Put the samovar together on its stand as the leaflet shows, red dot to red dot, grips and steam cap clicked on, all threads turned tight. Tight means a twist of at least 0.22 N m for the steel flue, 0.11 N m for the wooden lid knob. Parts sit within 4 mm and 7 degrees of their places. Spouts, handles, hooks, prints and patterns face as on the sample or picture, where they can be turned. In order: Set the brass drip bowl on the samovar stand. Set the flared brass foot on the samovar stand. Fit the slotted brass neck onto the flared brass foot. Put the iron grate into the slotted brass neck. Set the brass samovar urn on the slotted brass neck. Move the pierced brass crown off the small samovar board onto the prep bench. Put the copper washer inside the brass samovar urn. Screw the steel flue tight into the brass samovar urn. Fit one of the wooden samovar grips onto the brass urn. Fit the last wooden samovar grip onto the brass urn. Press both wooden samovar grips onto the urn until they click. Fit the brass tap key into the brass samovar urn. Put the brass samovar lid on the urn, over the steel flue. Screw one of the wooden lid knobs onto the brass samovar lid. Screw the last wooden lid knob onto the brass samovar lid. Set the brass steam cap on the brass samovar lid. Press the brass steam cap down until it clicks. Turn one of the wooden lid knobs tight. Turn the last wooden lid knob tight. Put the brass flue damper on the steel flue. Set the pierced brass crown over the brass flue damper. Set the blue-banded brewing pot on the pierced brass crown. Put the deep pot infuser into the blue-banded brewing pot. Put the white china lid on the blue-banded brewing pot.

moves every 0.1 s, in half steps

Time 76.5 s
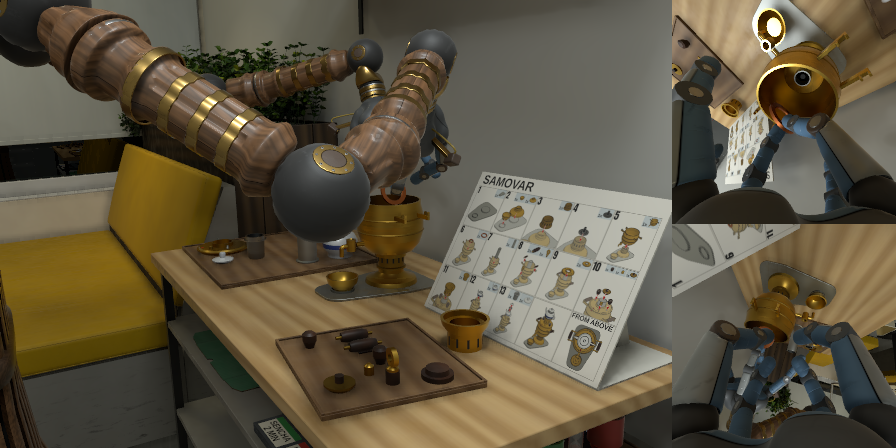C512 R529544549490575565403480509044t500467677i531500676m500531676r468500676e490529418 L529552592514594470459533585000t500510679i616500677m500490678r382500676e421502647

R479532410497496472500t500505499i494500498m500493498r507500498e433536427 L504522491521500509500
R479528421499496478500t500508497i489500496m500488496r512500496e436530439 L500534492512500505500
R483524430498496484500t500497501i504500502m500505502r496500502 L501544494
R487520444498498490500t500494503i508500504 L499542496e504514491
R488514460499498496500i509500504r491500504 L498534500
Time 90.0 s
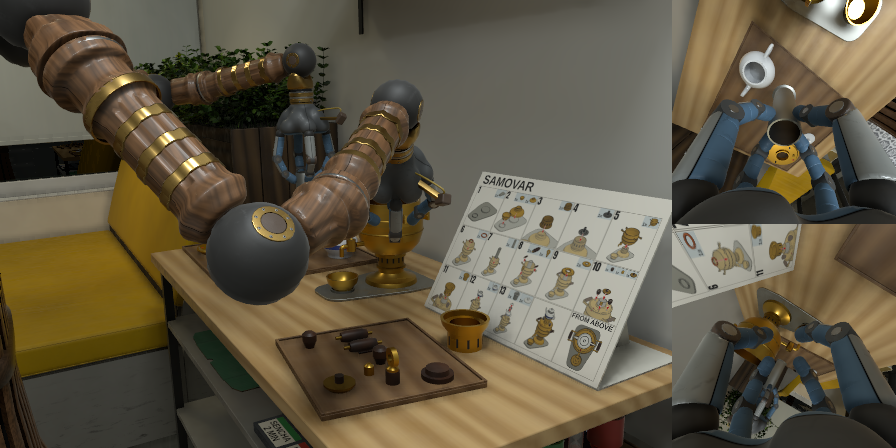C512 R526564545503577564400499506049t500465679i535500679m500534679r466500679e476543413 L480552639501600500528500404041t500531678i530500677m500470677r469500677e381500670

R504540569 L530404468e549402507
R507534554 L541414457e563400495
R510528541 L554424448e572422483
R510522526 L562438440e581448470
R510514516 L565450435e587468461
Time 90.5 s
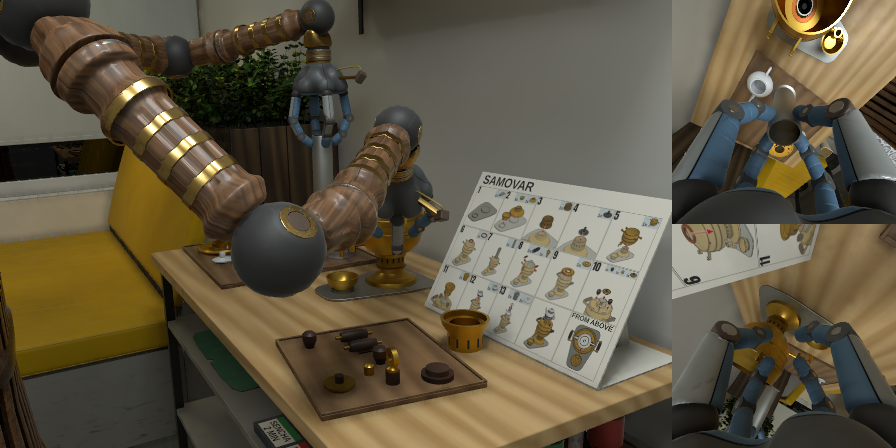C512 R528573559504577564400500506049t500465679i535500679m500534679r466500679e480545424 L491532629500600500528500404041t500531678i530500677m500470677r469500677e398477667

R506504507 L568458432500500500500e588474455
R500500500 L570466430e588478448
L572472430e587482442
L572480430e584482439
L572498430e577490436
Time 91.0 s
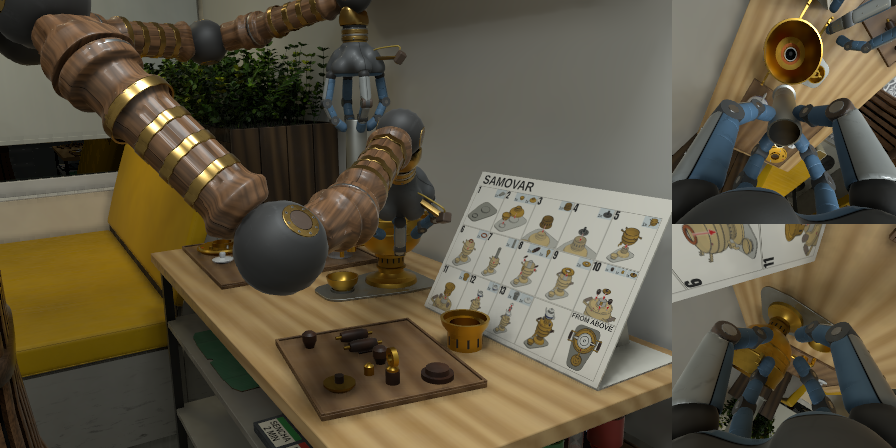C512 R529574560505577564400500507049t500465679i535500679m500534679r466500679e480545424 L514522608499600500528500404041t500531678i530500677m500470677r469500677e421470653

L568520432e571504436
L557548445
L540574460
L523582476
L508578490e511542485
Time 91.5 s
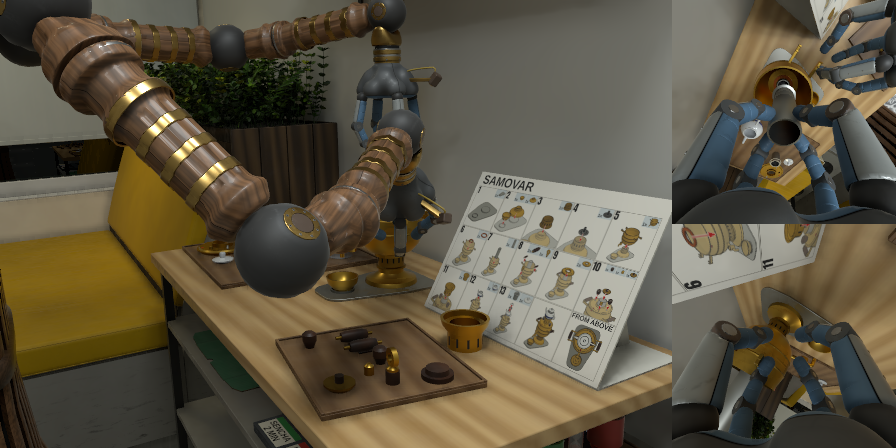C512 R530575560505576564400500507049t500465679i535500679m500534679r466500679e480545424 L528536594499600500528500404041t500531678i530500677m500470677r469500677e435477639

L500568498e499532496
L497554503
L497538503
L496526501
L496512501
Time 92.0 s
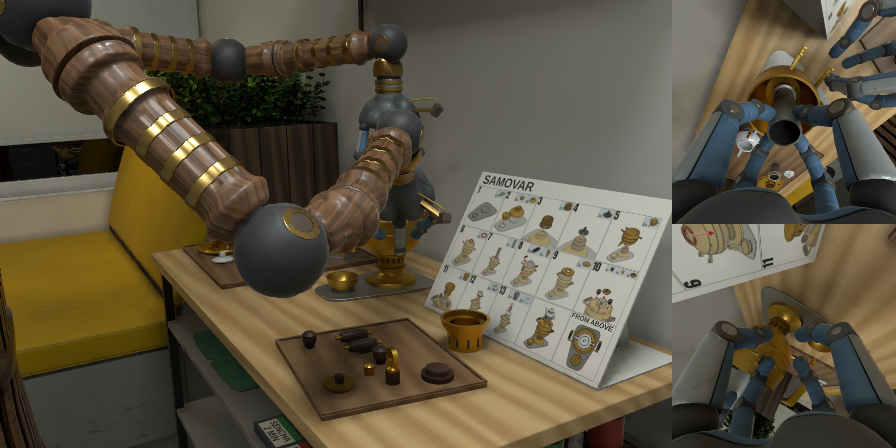C512 R529574560505576564400500507049t500465679i535500679m500534679r466500679e480545424 L529551593500600500528500404041t500531678i530500677m500470677r469500677e434484639

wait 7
L496498501
Lt500481490i475500487m499526486
hold
hold
L497504503
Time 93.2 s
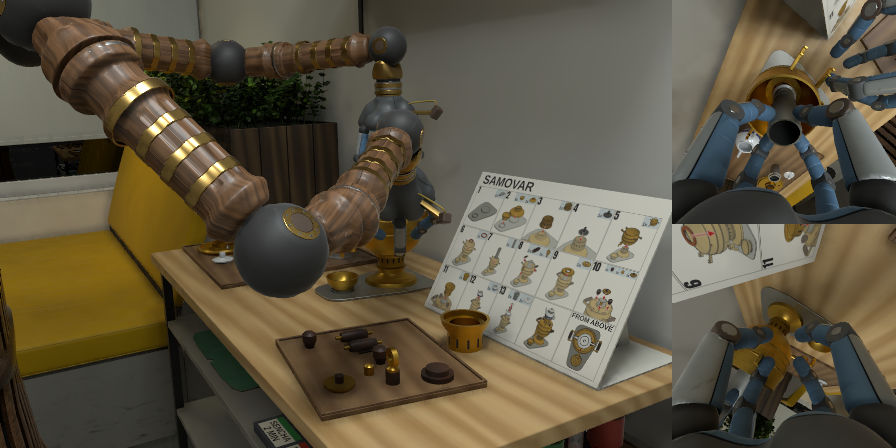C512 R529574560505576564400500507049t500465679i535500679m500534679r466500679e480545424 L529551594500600500528500404041t500531678i530500677m500470677r469500677e434484639

L497510503
L497512503
L498510500
hold
hold
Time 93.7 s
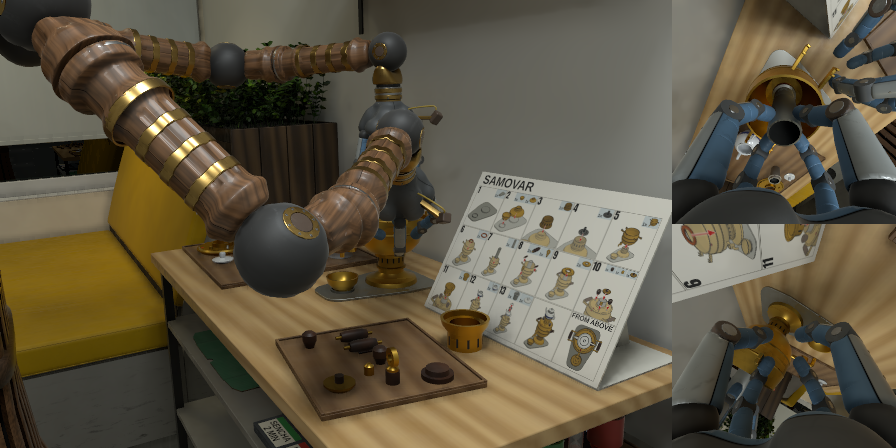C512 R529574560505576564400500507049t500465679i535500679m500534679r466500679e480545424 L528554594500600500528500404041t500530678i530500677m500470677r469500677e434486639

hold
L498500500500522500500
L496500501500548500500e503494497
L496500499500570500500
L496500499500586500500
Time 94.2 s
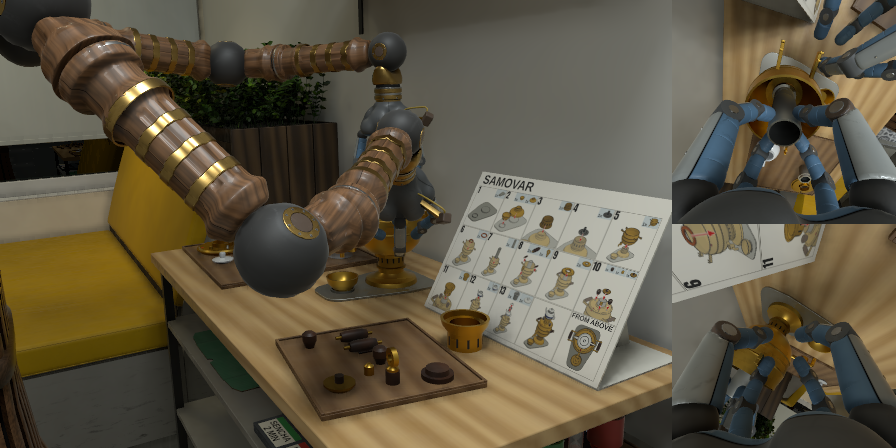C512 R529574560505576564400500507049t500465679i535500679m500534679r466500679e480545424 L528554594500600500495500400041t500530678i530499677m499470677r469500677e434485639

L496500499500592500500e503492497
L496500499500594500500
L496500501500594500500e507496494
L496500501500594500500e503492497
L496500501500594500500i476502488m500527486r526499487
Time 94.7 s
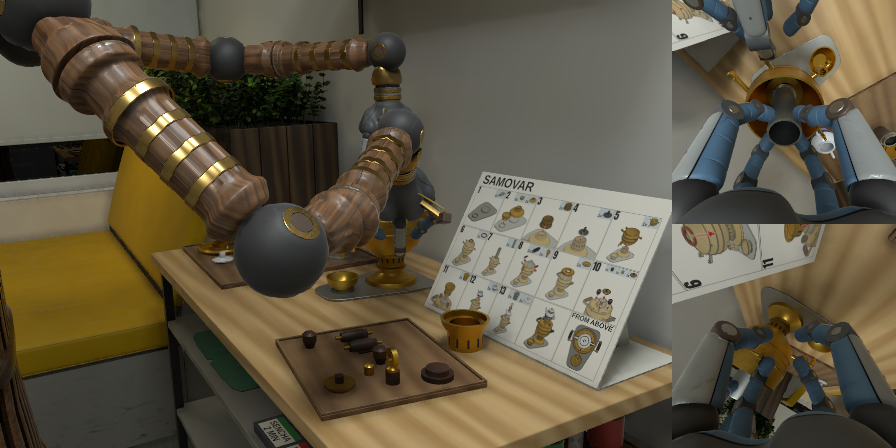C512 R529574560505576564400500507049t500465679i535500679m500534679r466500679e480545424 L528554594500600500413500450041t500530678i530499677m499470677r469500677e434482640

L494500501500592500500e503496497
L496500501500592500500
L496500501500594500500e507494494
L497500503500594500500
L497500503500594500500
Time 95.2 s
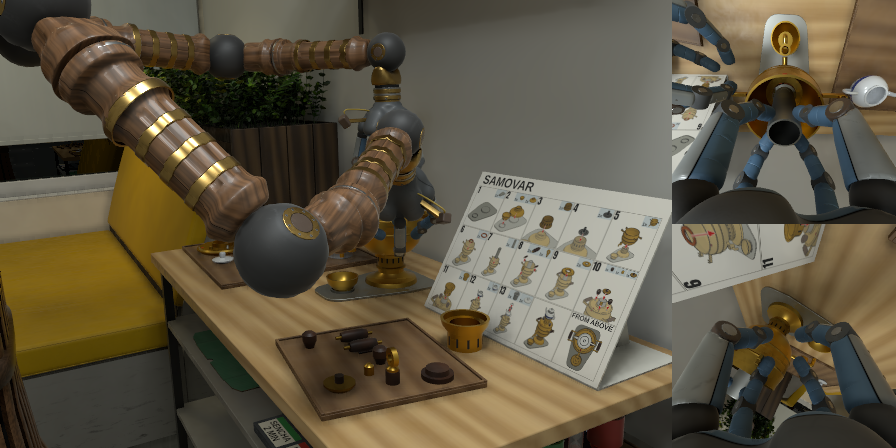C512 R529574560505576564400500507049t500465679i535500679m500534679r466500679e480545424 L528554594500600500404500528041t500530678i530500677m500470678r469500677e434481640

L497500503500594500500e507494494
L497500503500594500500
L497502503500594500500
L499500502500594500500e503498495
L499500502500594500500
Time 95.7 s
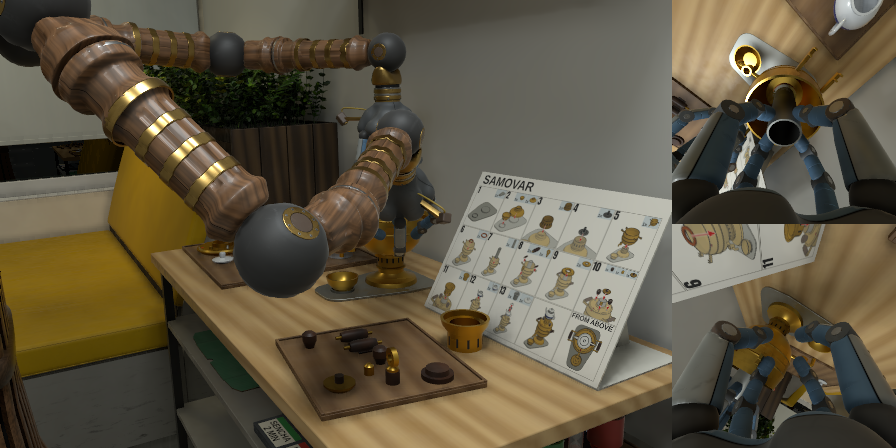C512 R529574560505576564400500507049t500465679i535500679m500534679r466500679e480545424 L528554594500600500473500596041t500530678i530500677m500470678r469499677e434479640

L499500502500592498500e503496497
L499500502500592498500
L499500502502594500500e506500492
L500500500500594500500
L500500500500594498500e507496494
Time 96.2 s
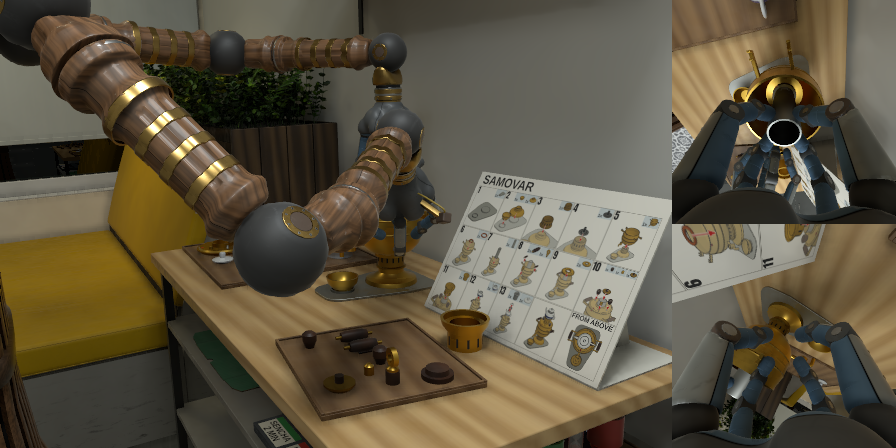C512 R529574560505576564400500507049t500465679i535500679m500534679r466500679e480545424 L528554595500600500559501581041t500530678i530500677m500470678r469499677e434478640

L498500500500594498500
L498502500500594500500
L500502500500594500500e506500492
L498500499500594498500t499482491i477501488m500526486r524500488
L498502499500582498500t500491496i488501495m500513494r512500495e501502498
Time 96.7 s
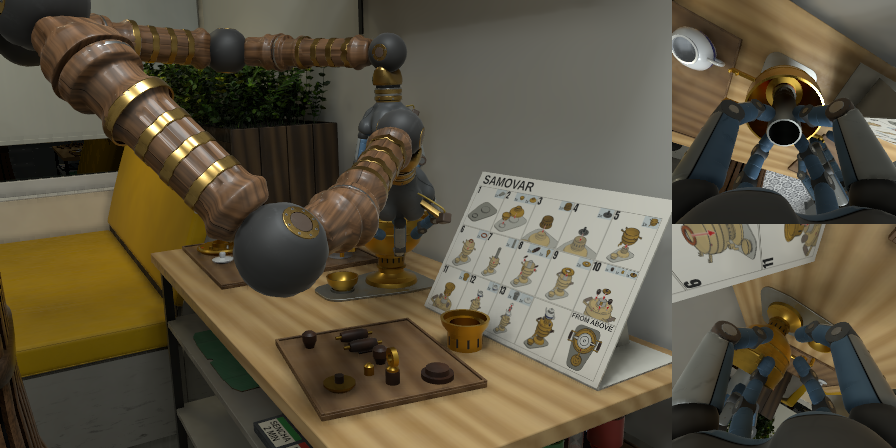C512 R529574560505576564400500507049t500465679i535500679m500534679r466500679e480545424 L528554594500600500599500512041t500530678i530500677m500470678r469499677e434477640

L498502500500564500500t500501500i499500500m500500501r501500500
L498502500500540500500i501500500m500499500r499500500
L498502499498516500500t500501500i501500500m500499500r499500500
Lt500502500i502500500m500499500r498500500
Lt500503500i503500500m500498500r497500500
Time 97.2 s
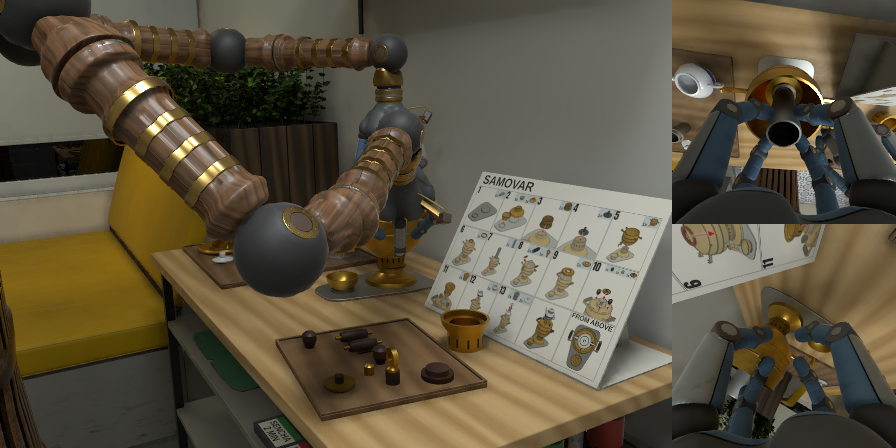C512 R529575560505576564400500507049t500465679i535500679m500534679r466500679e480545424 L529555594499600500598501479047t500533678i533499678m500467678r466499678e435477640

Lm500498499
Lm500498499r499500500
Rr499499500 Lt500501500m500498500
L498498500500494498500t500502500i502501500m500497500r499500500
L498498500500474498500i503501501m500498501r498500501e503498497
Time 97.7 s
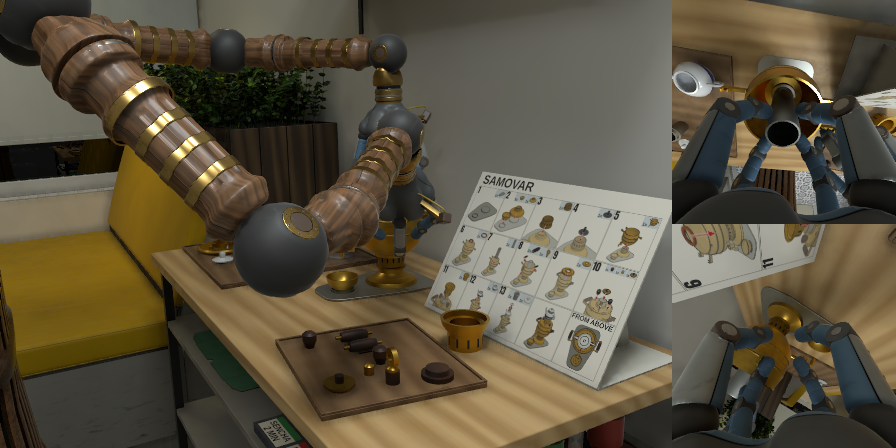C512 R529574560505576564400500507049t500465679i535500679m500534679r465500679e480545424 L529555594500600499599500484053t500536678i536500678m500464678r464499678e434477640

L496498501500452500500t500502501m500498501
L497498503500430500500r498501501
L497498503500414500500e505504495
L496498501500408500500i501500500
L496498501500406500500r499500500
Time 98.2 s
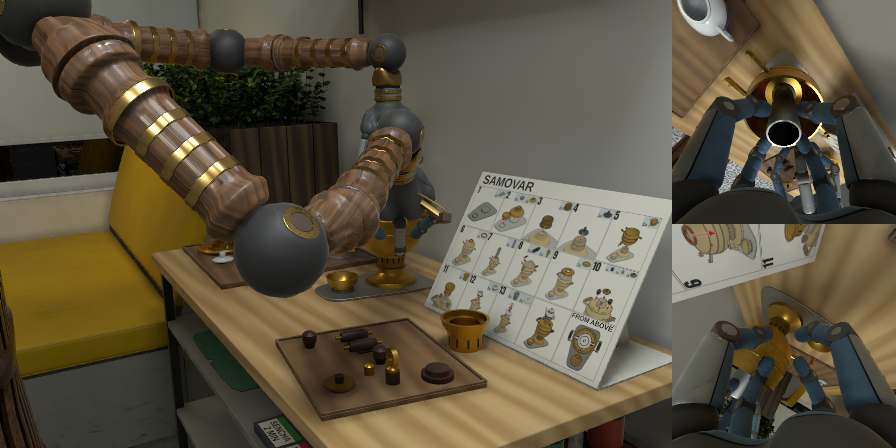C512 R529574560505576564400500507049t500465679i535500679m500534679r465500679e480545424 L529555595500600500588500548056t500538679i538500679m500462679r462500679e434477640

L496500501500406500500e505506495
L496498501500406500500
L496496499500408500500e505504495
L496498499500408502500
L496498501500406502500e504506493
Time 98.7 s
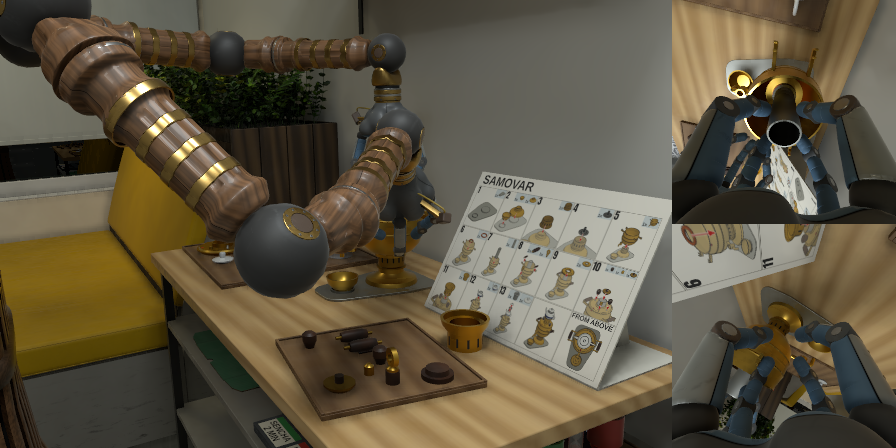C512 R529574560505576564400500507049t500465679i535500679m500534679r465500679e480545424 L528555594500600500507500600056t500538679i538500679m500462679r462500679e434479640

L496500501500406500500
L496498501500408500500e505504495
L496498499500408500500
L498498499500408500500
L498500499500406500500e506508492
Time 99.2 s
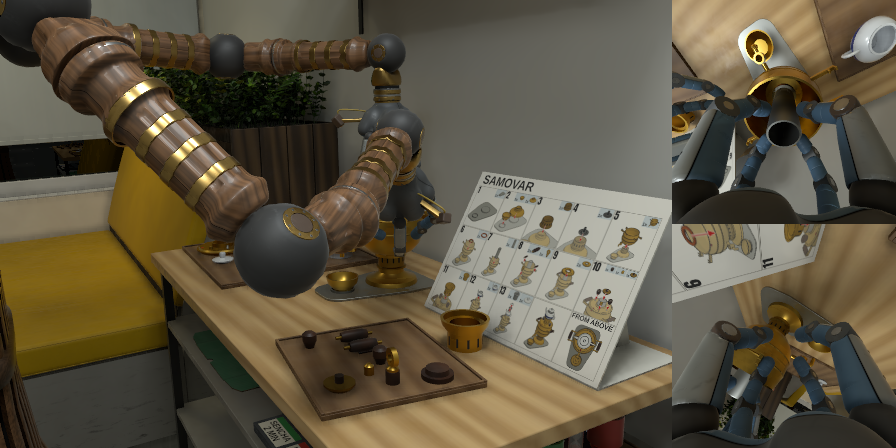C512 R529574560505576564400500507049t500465679i535500679m500534679r465500679e480545424 L528555594500600500432500574056t500538679i538500679m500462679r462500679e434480640

L496500499500406500500
L496498499500408500500e503506495
L496498499500408500500
L498498500500408500500e506508492
L498500500500406500500
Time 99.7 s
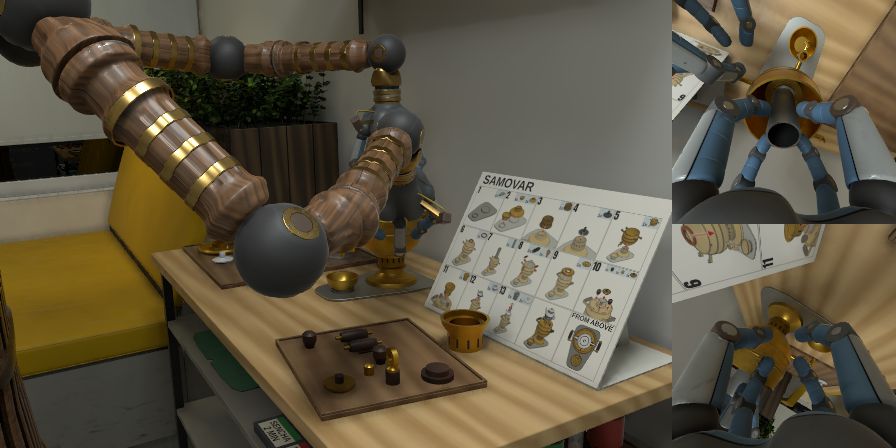C512 R529574560505576564400500507049t500465679i535500679m500534679r465500679e480545424 L528555594500600500401500483056t500538679i538500679m500462679r462500679e434481640

L498498500500406500500e506510492
Rr500499501 L498498499500408500500
L498498500500408500500e506506492
L498498500500406500500
L498498500500406500500e501508496
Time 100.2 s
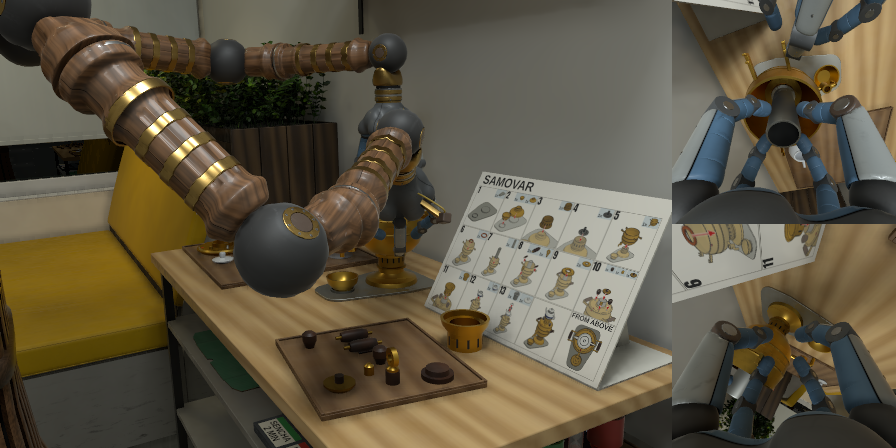C512 R529574560505576564400500507049t500465679i535500679m500534679r465500680e480545424 L528555594500600500445500416056t500538679i538500679m500462679r462500679e434483639

Rr500499500 L498500500500408500500
L499498502502408500500
Rr500499499 L498498500502408500500e503512493
L498498500500416498500t500495500i495500500m500505500r505500500
Rr500500499 L496498501500432498500e503502497
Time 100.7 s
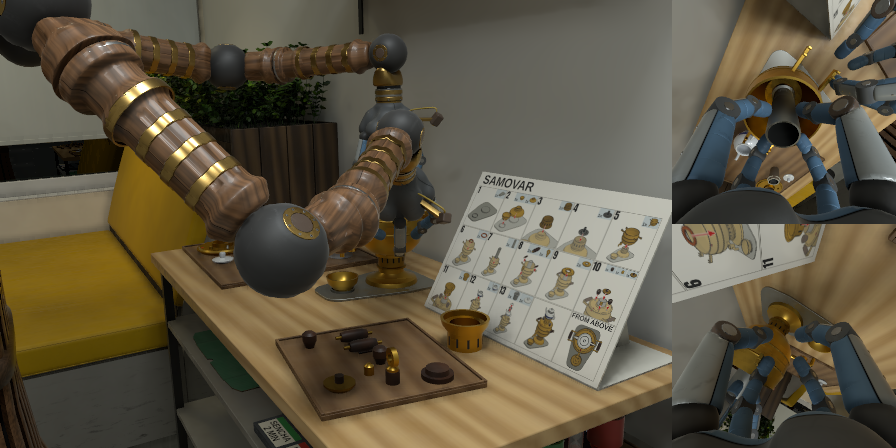C512 R529574560505576564400500507049t500465679i535500679m500534679r466500679e480545424 L529555594500600500529500404054t500537679i537500679m500463679r463500679e434486639

L496498501500456500500t500495500i495500500m500505500r505500500
L498496500500482500500t500499500i498500500m500501500r502500500
L498498499500508500500t500495498i493500497m500508497r507500497
L496498499500534500500t500488495i483500492m500518492r518500492
Rr499500501 L496498499500560500500t500482491i474500486m500528486r527500486
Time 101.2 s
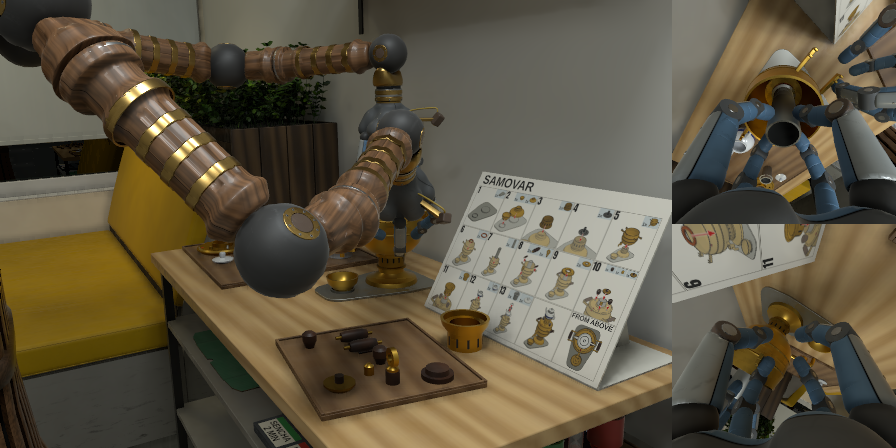C512 R529574560505576564400500507049t500465679i535500679m500534679r466500678e480545424 L528555594500600500531500405042t500530678i531500678m500468678r469501678e434486639

L496498501500580500500t500482491i474500486m501528485r526499486e503492497
L496498501500590500500t500483491m501527485
L496496499500594500500e501492498
L496496499500594498500
L496496501498592500500e503492497
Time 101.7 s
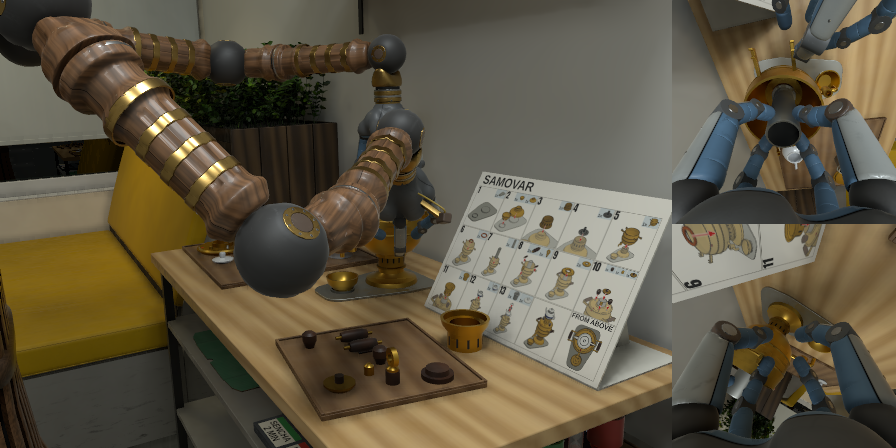C512 R529574560505576564400500507049t500465679i535500679m500534679r465500679e480545424 L528555594500600500447500415041t500530678i531500677m500469678r470501678e434484640

L496496501500592500500
L496498501500594500500e507492494
L496496501500594500500
L496496501500594500500e501494498
L496496501500594500500
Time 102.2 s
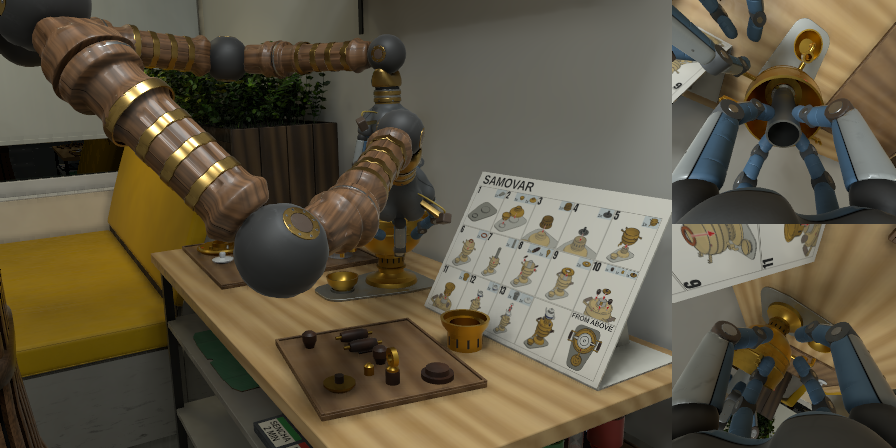C512 R529574560505576564400500507049t500465679i535500679m500534679r465500679e480545424 L528555594500600500402500481041t500530678i531500677m500469678r470501678e434482640

L496496501500592500500e507496494
L496496501500592500500
L497496503500594500500i475501487r525498487e501496498
Rr500499499 L496496501498594500500
L498496500500592500500e505494495
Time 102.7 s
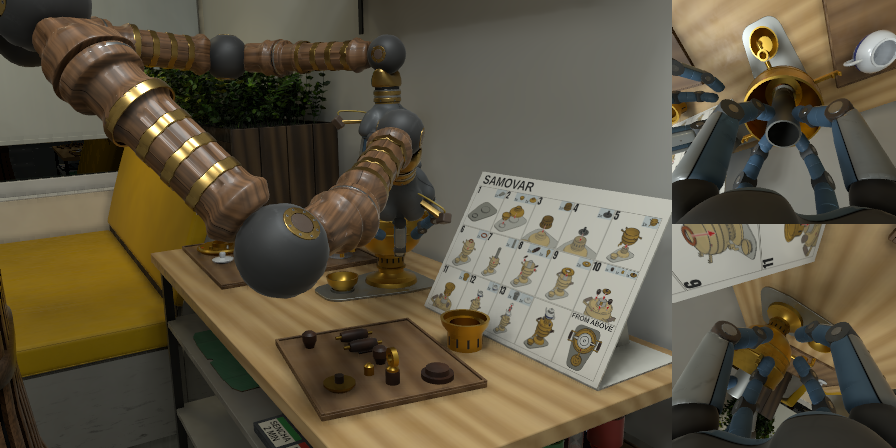C512 R529574560505576564400500507049t500465679i535500679m500534679r465500679e480545424 L528555594500600500424500565041t500530678i531500677m500469678r470501678e434481640

L498496500500592500500
L498496500500594500500e505492495
L498496500500594500500
Rr499500501 L496496501500594500500
L496496501500592500500e505498495
